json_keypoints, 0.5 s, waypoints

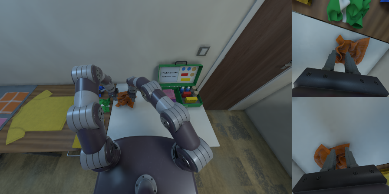R 517 109 106, 0 3 -100, -100 10 0, 30. L 507 263 136, 6 -5 -100, 99 14 5, 30. Base. Head 0 54. Camera 17 2 837, 58 0 -81, 0 -100 0
{"right": {"points": [516.4, 105.9, 226.4, 541.6, 106.7, 106.4, 491.6, 111.5, 106.4]}, "left": {"points": [499.6, 269.0, 256.1, 531.8, 267.0, 137.8, 482.2, 259.8, 135.1]}, "base": [0.0, 0.0, 0.000], "head": [0.001, 0.950]}

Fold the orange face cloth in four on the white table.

{"right": {"points": [502.6, 140.3, 169.8, 527.0, 136.5, 49.7, 478.5, 149.6, 49.9]}, "left": {"points": [490.2, 314.3, 243.8, 516.4, 310.5, 124.1, 466.4, 306.1, 123.8]}, "base": [0.0, 0.1, 0.000], "head": [-0.001, 0.949]}
